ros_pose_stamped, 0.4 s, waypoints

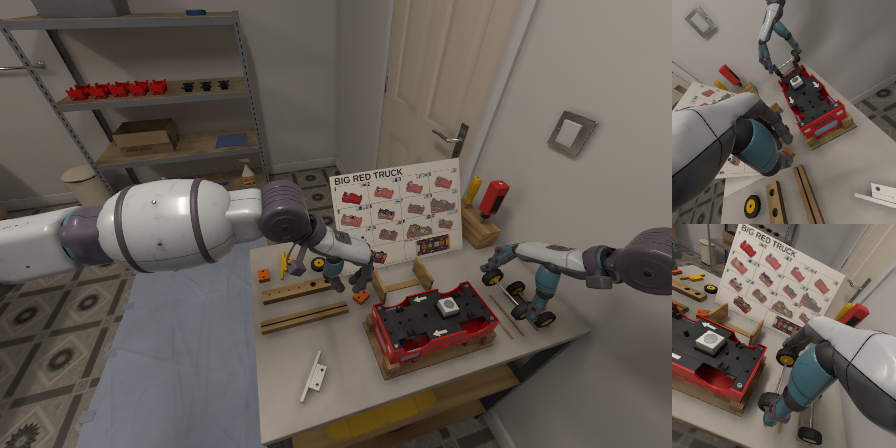R 580 -395 139, -2 17 -98, 96 29 3, 114, tips 21 -10 153, 34 126 155, 8 122 155. L 568 -17 157, 0 0 -100, -30 95 0, 13, tips 21 -41 153, 34 -75 154, 9 -75 154. Base. Camera 194 2 663, 76 2 -66, 2 -100 0
right_pose: {position: {x: 0.5796, y: -0.3954, z: 0.1388}, orientation: {x: -0.590, y: -0.802, z: -0.063, w: 0.061}}
right_gripper: {position: 0.1139}
right_thumb: {thumb_x: 0.0211, thumb_y: -0.0099, thumb_z: 0.1525}
right_index: {index_x: 0.0340, index_y: 0.1265, index_z: 0.1546}
right_middle: {middle_x: 0.0085, middle_y: 0.1224, middle_z: 0.1549}
left_pose: {position: {x: 0.5683, y: -0.0171, z: 0.1570}, orientation: {x: -0.154, y: 0.988, z: 0.001, w: 0.001}}
left_gripper: {position: 0.0131}
left_thumb: {thumb_x: 0.0213, thumb_y: -0.0412, thumb_z: 0.1528}
left_index: {index_x: 0.0338, index_y: -0.0748, index_z: 0.1542}
left_middle: {middle_x: 0.0087, middle_y: -0.0745, middle_z: 0.1540}
base: {forward: 0.0000, left: 0.0000, turn_left: 0.000}

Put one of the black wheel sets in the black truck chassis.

right_pose: {position: {x: 0.5608, y: -0.3108, z: 0.1810}, orientation: {x: -0.594, y: -0.799, z: -0.060, w: 0.064}}
right_gripper: {position: 0.0992}
right_thumb: {thumb_x: 0.0220, thumb_y: 0.0182, thumb_z: 0.1561}
right_index: {index_x: 0.0334, index_y: 0.1149, index_z: 0.1573}
right_middle: {middle_x: 0.0087, middle_y: 0.1107, middle_z: 0.1546}
left_pose: {position: {x: 0.5685, y: -0.0169, z: 0.1568}, orientation: {x: -0.154, y: 0.988, z: 0.001, w: 0.001}}
left_gripper: {position: 0.0133}
left_thumb: {thumb_x: 0.0212, thumb_y: -0.0410, thumb_z: 0.1529}
left_index: {index_x: 0.0338, index_y: -0.0749, index_z: 0.1542}
left_middle: {middle_x: 0.0087, middle_y: -0.0746, middle_z: 0.1540}
base: {forward: 0.0001, left: 0.0000, turn_left: 0.000}
